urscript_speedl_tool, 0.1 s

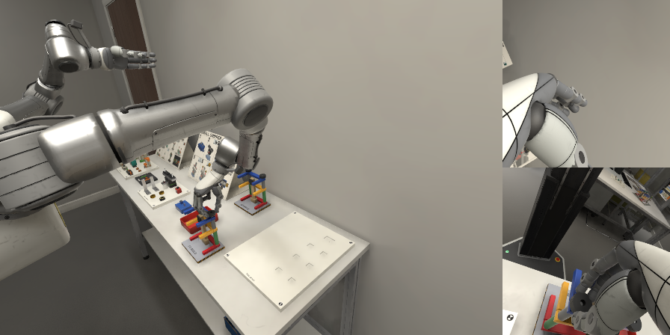R -191 513 770, 1 100 -1, -92 1 -39, 21, tips 16 32 134, 26 70 135, 7 69 135, -11 43 67. L -354 -9 953, 99 11 11, 12 -12 -99, 104, tips 9 10 133, 25 -112 135, 7 -113 135, -11 -113 131. Base. Camera 684, -4 42 91, 100 9 0

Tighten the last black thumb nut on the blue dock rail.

speedl(in_tool([-0.001, 0.004, 0.000, -0.02, -0.01, 1.98]), a=5) # right
rq_move(239) # right
set_thumb([0.000, 0.000, 0.000]) # right
set_index([0.000, 0.000, 0.000]) # right
set_middle([0.000, 0.000, 0.000]) # right
set_ring([0.000, 0.000, -0.018]) # right
speedl(in_tool([0.000, 0.000, 0.000, 0.00, 0.00, 0.00]), a=5) # left
rq_move(0) # left
set_thumb([0.000, 0.000, 0.000]) # left
set_index([0.000, 0.000, 0.000]) # left
set_middle([0.000, 0.000, 0.000]) # left
set_ring([0.000, 0.000, 0.000]) # left
set_base([0.000, 0.000, 0.00])
